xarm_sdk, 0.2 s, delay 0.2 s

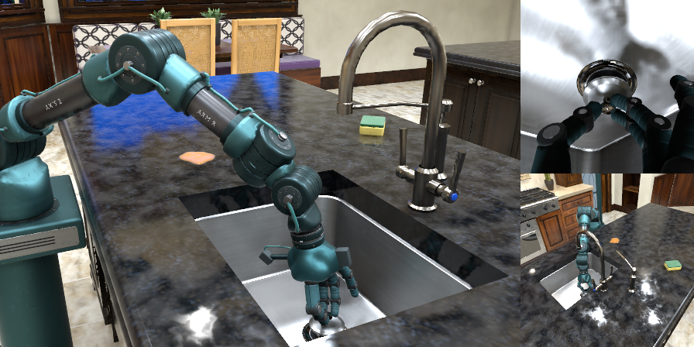R 528 -578 741, 18 -19 -97, 76 65 1, 10, tips 0 -16 144, 35 78 145, 12 12 146, -12 12 146, -35 77 145. Camera 88 -1238 1328, 39 85 -37, 91 -42 0
arm.set_servo_cartesian([527.9, -578.1, 740.8, 179.5, 15.0, 130.7])
arm.set_gripper_position(68)
arm.move_thumb(0.0, -16.0, 144.1)
arm.move_index(34.5, 78.0, 144.7)
arm.move_middle(11.5, 12.3, 146.4)
arm.move_ring(-11.5, 12.4, 146.5)
arm.move_little(-34.5, 77.5, 144.8)

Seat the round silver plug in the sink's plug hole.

arm.set_servo_cartesian([528.4, -578.5, 720.1, 179.5, 15.1, 130.8])
arm.set_gripper_position(0)
arm.move_thumb(0.0, -0.9, 137.6)
arm.move_index(34.5, 77.7, 144.9)
arm.move_middle(11.5, 0.5, 141.6)
arm.move_ring(-11.5, 0.6, 141.7)
arm.move_little(-34.5, 77.6, 144.7)
